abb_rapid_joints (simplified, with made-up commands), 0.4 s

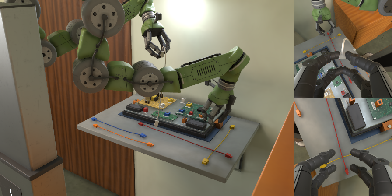R joints 39 -16 82 37 69 -140 35, 433 -407 135, 8 25 -96, 96 -29 0, 30, tips 19 -23 147, 18 23 147, -18 23 147, -18 -23 147. L joints -25 14 85 18 105 -150 77, 452 -147 351, -30 -56 -77, -88 48 0, 6, tips 18 9 145, 18 -13 145, -18 -4 145, -18 4 145. Torso joints 832. Base. Camera -490 -776 618, 74 55 -38, 59 -81 0
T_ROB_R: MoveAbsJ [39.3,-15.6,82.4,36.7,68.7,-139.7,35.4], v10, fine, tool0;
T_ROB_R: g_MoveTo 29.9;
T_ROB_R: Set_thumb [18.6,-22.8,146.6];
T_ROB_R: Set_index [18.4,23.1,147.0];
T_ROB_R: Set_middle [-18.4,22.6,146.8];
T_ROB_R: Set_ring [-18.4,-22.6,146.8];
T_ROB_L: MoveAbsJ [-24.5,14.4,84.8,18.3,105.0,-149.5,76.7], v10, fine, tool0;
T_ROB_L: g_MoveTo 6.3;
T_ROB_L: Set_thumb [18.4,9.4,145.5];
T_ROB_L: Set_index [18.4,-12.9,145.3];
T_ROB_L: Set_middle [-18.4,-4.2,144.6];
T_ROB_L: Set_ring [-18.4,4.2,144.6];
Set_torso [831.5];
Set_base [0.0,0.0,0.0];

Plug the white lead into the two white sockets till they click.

T_ROB_R: MoveAbsJ [39.3,-15.7,82.6,36.7,68.7,-139.8,35.5], v10, fine, tool0;
T_ROB_R: g_MoveTo 30.2;
T_ROB_R: Set_thumb [18.6,-23.5,146.6];
T_ROB_R: Set_index [18.4,23.7,147.0];
T_ROB_R: Set_middle [-18.4,22.5,146.9];
T_ROB_R: Set_ring [-18.4,-22.4,146.8];
T_ROB_L: MoveAbsJ [-28.3,12.7,86.2,18.7,104.6,-148.1,76.8], v100, fine, tool0;
T_ROB_L: g_MoveTo 0.0;
T_ROB_L: Set_thumb [18.4,-29.5,116.6];
T_ROB_L: Set_index [18.4,41.5,89.7];
T_ROB_L: Set_middle [-18.4,44.3,92.9];
T_ROB_L: Set_ring [-18.4,-44.3,92.9];
Set_base [0.0,-0.1,0.0];
